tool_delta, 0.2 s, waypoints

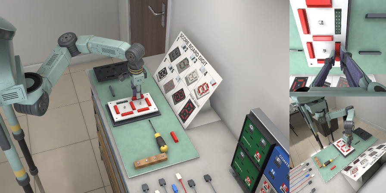R -32 1042 1166, 3 100 1, -33 0 94, 11. Base. Camera 1115, 0 67 74, 100 0 0

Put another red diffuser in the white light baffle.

R500500501500496500496 B500500500
